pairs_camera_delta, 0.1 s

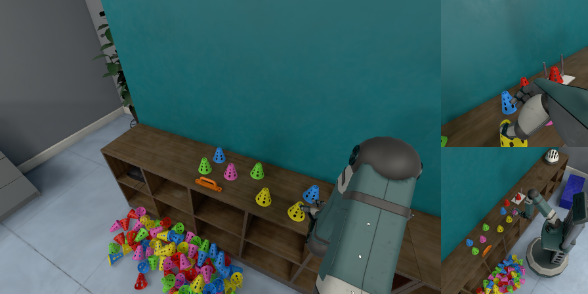R 364 238 820, -22 -11 97, 97 -17 20, 46, tips 15 17 125, 21 77 125, 4 77 125. Base. Camera 834, 0 -76 -65

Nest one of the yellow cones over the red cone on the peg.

position x=-3 y=+4 z=+18 rotation rx=-0.5 ry=-0.8 rz=-0.6 grip=+1 thumb thumb_x=+0 thumb_y=-1 thumb_z=+0 index index_x=+0 index_y=+0 index_z=+0 middle middle_x=+0 middle_y=+0 middle_z=+0 | base forward=+0 left=+0 turn_left=+0.0
